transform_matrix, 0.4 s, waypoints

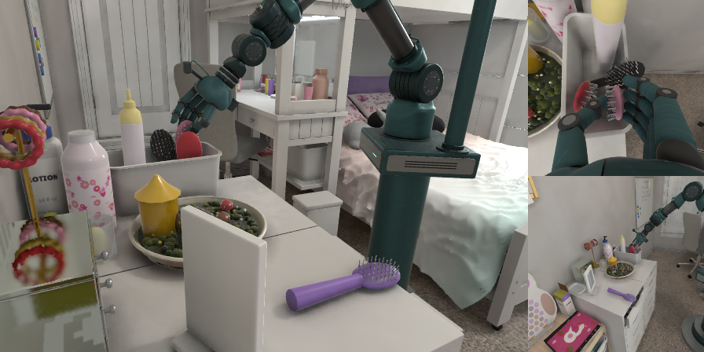R 697 337 178, 60 19 -78, 47 -87 16, 23, tips 0 -21 144, 35 18 146, 12 19 147, -12 20 147, -35 18 146. Camera 471 1233 384, 3 -94 -35, -100 -4 3
matrix: 0.647 0.472 0.599 0.697 0.461 -0.868 0.187 0.337 0.608 0.156 -0.779 0.178; gripper: 0.023; thumb: 0.000 -0.021 0.144; index: 0.035 0.018 0.146; middle: 0.012 0.019 0.147; ring: -0.012 0.020 0.147; little: -0.035 0.018 0.146

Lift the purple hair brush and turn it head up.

matrix: 0.646 0.472 0.599 0.695 0.461 -0.868 0.187 0.336 0.608 0.156 -0.779 0.186; thumb: 0.000 -0.022 0.144; index: 0.035 0.019 0.146; middle: 0.012 0.020 0.146; little: -0.035 0.019 0.147
